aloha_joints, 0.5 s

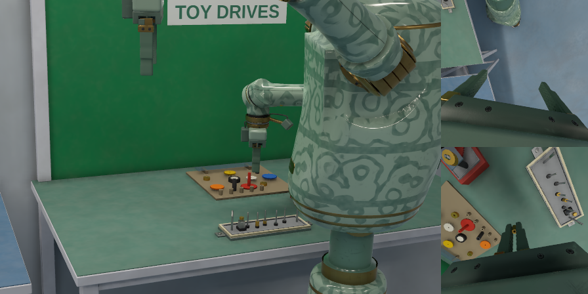R joints -41 39 27 125 81 -109 42, 182 -450 930, 0 0 -100, 5 100 0, 8. L joints 135 42 -115 94 159 -115 84, 443 242 1336, 0 0 -100, 0 100 0, 110. Torso joints 468. Base. Camera 367 1529 1550, -4 -96 -27, -100 3 3
[2.364, 0.729, -2.014, 1.635, 2.781, -2.007, 1.467, 1.00, -0.711, 0.679, 0.472, 2.179, 1.413, -1.907, 0.735, 0.08, 0.468, 0.000, 0.000, 0.000]

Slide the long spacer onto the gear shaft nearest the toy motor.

[2.366, 0.727, -2.014, 1.632, 2.784, -2.010, 1.467, 1.00, -0.489, 0.657, 0.006, 2.298, 1.232, -2.020, 0.839, 0.00, 0.467, 0.000, 0.000, 0.000]
